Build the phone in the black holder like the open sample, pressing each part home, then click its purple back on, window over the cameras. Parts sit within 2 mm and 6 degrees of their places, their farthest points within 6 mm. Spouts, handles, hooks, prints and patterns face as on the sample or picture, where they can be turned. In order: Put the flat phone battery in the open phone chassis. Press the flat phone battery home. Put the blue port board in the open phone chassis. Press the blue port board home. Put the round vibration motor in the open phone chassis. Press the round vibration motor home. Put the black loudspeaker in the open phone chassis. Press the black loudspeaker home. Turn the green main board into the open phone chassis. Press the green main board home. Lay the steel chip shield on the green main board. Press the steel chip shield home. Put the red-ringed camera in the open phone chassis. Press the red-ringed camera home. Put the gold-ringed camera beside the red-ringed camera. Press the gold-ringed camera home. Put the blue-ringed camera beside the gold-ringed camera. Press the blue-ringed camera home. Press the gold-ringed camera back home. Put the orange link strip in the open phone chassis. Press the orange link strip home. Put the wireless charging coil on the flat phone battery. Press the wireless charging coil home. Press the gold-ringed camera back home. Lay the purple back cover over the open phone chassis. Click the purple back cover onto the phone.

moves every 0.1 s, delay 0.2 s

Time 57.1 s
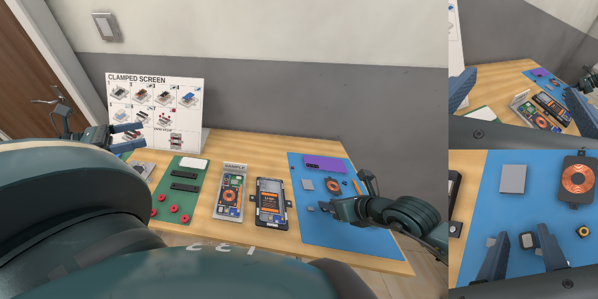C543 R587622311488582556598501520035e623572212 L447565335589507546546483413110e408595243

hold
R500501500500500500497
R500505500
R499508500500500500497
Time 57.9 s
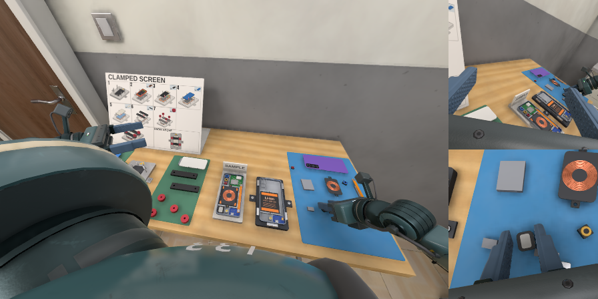C543 R587625311488581557598501520028e622573211 L447565335589507546546483413110e408595243

hold
hold
R500500500500500500497
hold
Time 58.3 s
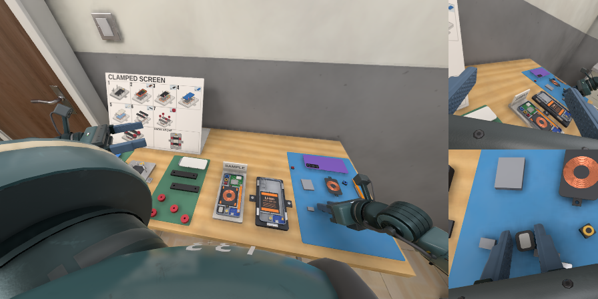C543 R587626311488581557598501520028e622574211 L447565335589507546546483413110e408595243

R500500500500500500497
hold
R500500500500500500497
hold
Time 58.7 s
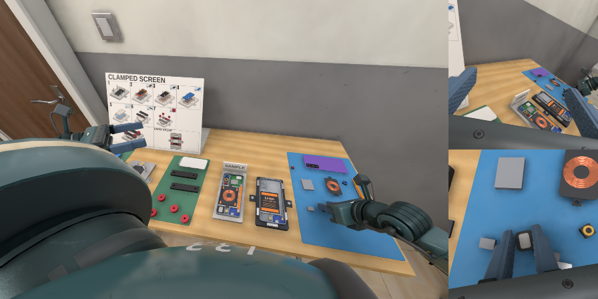C543 R587626311488581557598501520021e622574211 L447565335589507546546483413110e408595243

R500500500500500500497
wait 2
R500496500
R500491500
R497484499500501500500
R491480498500502500500
R478483497500504500500
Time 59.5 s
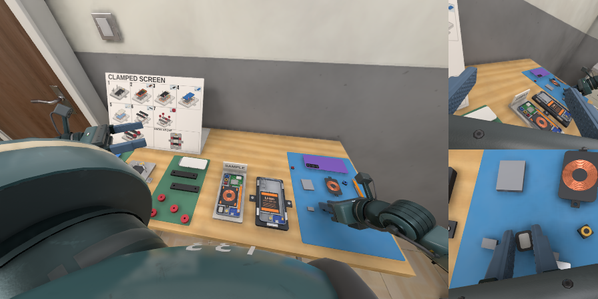C543 R587623311488581557598501520021e622573211 L447565335589507546546483413110e408595243

R465489495500507500500
R455495493500509500500
R451498492500510500500e484518524
R450501492500510500500
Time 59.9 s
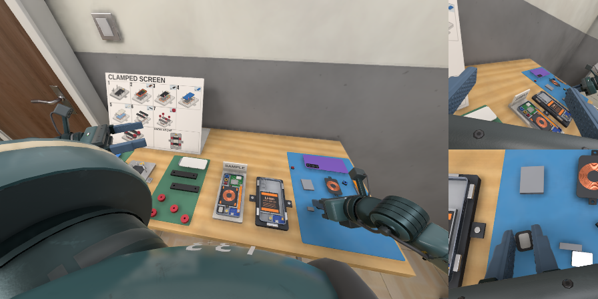C543 R573618309493582558599500511021e620576216 L447565335589507546546483413110e408595243

R450502492500510500500
R450504492500510500500
R451505492499510500500
R454506492499509500500e466517529
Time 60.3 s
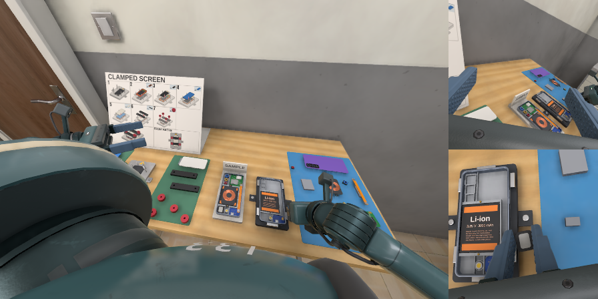C543 R552618306502582558600500496021e609585228 L447565335589507546546483413110e407595244

R459506493500508500500e472506529
R472505496500505500500e483499523
R484503498500503500500e491496515
R494501499e497498506
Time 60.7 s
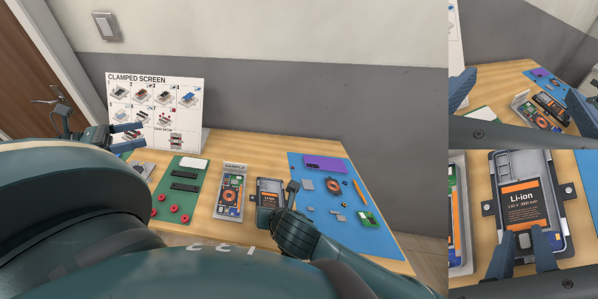C543 R536621303509582557599500485021e597589239 L447565335589507546546483413110e408595243

Re500499501
hold
hold
R501502500e503497501
R501503500500500501500e505494502
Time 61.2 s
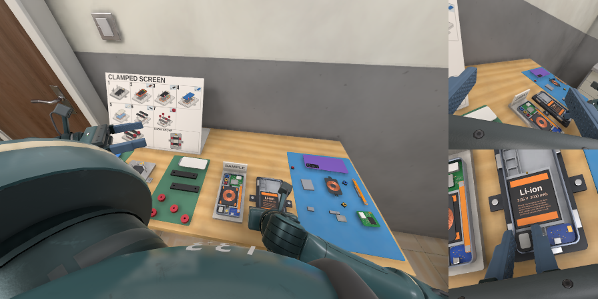C543 R534621303509582557599500484021e596589241 L447565335589507546546483413110e408595243

R501504500e505493503
R500504500500500500504e504494503
hold
hold
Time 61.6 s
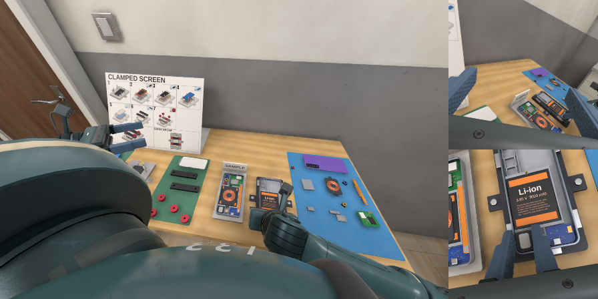C543 R535622303509582557599501484021e598586242 L447565335589507546546483413110e407595243

hold
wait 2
R500500500497500501500e501495504
R500499500494500501497e501491508
R500499500490500502500
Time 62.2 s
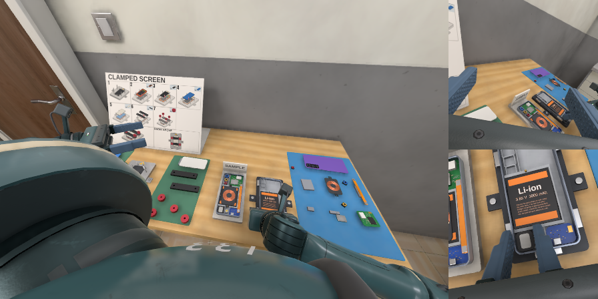C543 R535622303509582556599500484025e598585243 L447565335589507546546483413110e408595243

R500500499486500502497
R500501498484500502500
R500501498485500503497
R500502498485500503500
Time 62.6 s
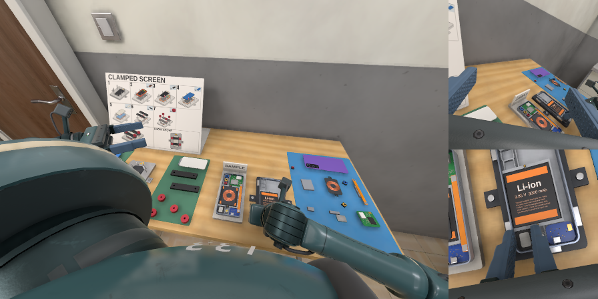C543 R535622302507590542599500484020e597583247 L447565335589507546546483413110e408595243

R500502499485499503497
R500501499485499502500
R500501498485500502497
R499501498484500502500
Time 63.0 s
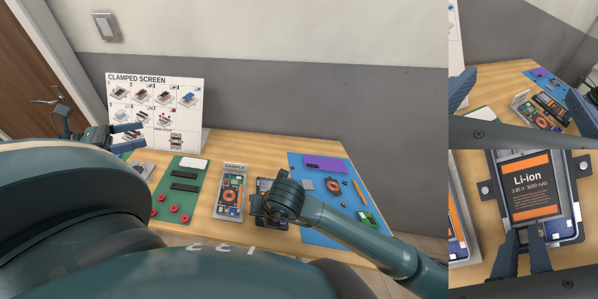C543 R535623302503598521599501484014e595581250 L447565335589507546546483413110e408595243

R500502498485500503497
R500503499491500502500
R501505499497500500497
R500508498
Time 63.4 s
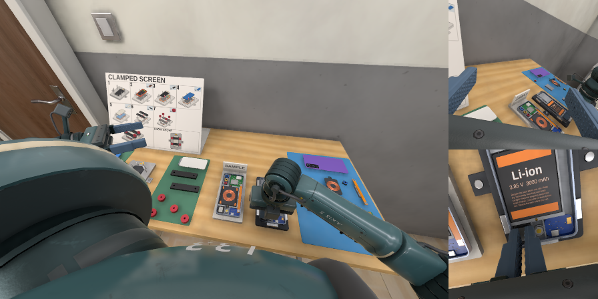C543 R535624301499600500599501484005e592580253 L447565335589507546546483413110e408595243

R500512498
R501516497
R501520496
R501521496
